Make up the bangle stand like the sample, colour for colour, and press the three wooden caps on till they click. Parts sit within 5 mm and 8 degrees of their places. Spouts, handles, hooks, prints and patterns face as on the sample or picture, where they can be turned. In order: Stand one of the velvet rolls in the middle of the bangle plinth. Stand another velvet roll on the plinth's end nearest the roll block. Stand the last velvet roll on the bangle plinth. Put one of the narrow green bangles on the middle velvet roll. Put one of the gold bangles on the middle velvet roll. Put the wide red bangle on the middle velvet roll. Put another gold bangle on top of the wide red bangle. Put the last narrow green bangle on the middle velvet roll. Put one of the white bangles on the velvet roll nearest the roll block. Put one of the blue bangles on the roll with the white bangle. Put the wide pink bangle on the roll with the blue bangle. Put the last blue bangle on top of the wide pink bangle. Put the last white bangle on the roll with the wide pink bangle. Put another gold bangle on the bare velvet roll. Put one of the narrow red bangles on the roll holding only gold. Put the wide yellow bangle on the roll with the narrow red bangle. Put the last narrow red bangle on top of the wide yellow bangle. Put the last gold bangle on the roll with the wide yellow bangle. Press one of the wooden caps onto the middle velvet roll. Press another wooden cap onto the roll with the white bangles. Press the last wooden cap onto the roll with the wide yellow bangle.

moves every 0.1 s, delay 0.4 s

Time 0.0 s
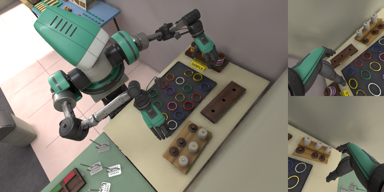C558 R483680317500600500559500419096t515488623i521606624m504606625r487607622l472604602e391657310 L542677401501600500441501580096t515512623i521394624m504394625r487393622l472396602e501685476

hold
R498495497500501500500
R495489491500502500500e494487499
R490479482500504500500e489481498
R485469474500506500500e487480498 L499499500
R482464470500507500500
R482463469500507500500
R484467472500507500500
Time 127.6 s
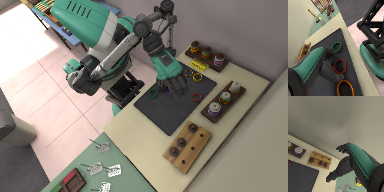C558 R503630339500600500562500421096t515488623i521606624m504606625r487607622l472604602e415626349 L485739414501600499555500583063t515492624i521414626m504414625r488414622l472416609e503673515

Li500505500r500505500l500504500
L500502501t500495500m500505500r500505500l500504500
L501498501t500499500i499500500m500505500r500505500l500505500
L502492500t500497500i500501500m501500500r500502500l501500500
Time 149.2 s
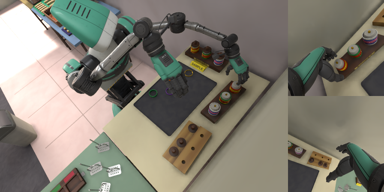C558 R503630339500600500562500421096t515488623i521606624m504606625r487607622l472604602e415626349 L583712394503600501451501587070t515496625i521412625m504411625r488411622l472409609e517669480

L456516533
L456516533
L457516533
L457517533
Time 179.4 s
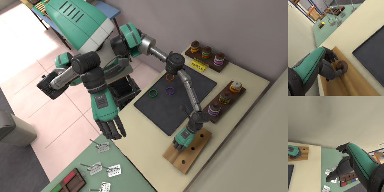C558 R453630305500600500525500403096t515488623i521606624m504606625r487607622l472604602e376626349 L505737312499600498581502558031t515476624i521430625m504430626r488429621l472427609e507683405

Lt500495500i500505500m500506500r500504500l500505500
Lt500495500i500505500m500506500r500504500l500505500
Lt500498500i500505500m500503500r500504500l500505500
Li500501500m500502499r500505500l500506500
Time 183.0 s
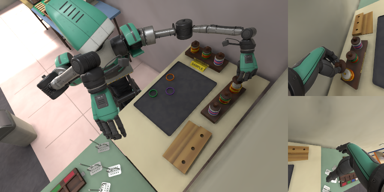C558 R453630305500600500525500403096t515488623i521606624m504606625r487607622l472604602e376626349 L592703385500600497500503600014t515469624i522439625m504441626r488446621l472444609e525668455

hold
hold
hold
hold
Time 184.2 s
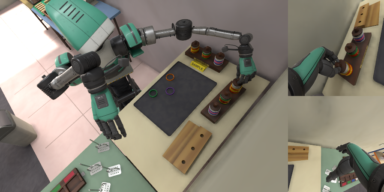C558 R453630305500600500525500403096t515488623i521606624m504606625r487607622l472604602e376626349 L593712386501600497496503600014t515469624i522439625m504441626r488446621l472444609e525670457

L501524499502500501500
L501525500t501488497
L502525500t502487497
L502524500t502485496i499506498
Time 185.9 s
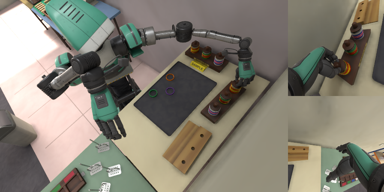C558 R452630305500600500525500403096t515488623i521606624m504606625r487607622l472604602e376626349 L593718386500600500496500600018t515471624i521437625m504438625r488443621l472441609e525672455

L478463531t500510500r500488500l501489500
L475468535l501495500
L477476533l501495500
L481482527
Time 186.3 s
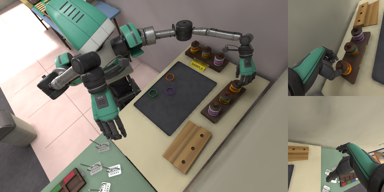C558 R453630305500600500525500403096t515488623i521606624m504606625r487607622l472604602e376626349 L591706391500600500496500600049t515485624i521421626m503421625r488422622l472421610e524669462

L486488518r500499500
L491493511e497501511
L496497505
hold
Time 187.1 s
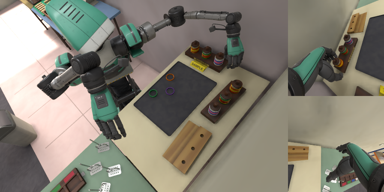C558 R452630305500600500525500403096t515488623i521606624m504606625r487607622l472604602e376627349 L579693407500600500496500600060t514490624i521416625m503415625r488415622l473413610e518665482

hold
hold
hold
hold
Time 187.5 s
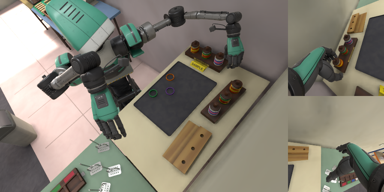C558 R452630305500600500525500403096t515488623i521606624m504606625r487607622l472604602e376627349 L579694407500600500496500600060t514490624i521416625m503415625r488415622l473413610e518665482

hold
hold
hold
hold
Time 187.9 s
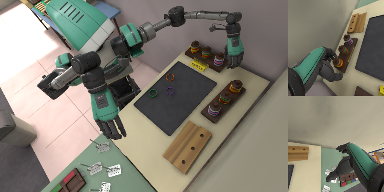C558 R453630305500600500525500403096t515488623i521606624m504606625r487607622l472604602e376627349 L579694407500600500496500600060t514490624i521416625m503415625r488415622l473413610e518665482

done
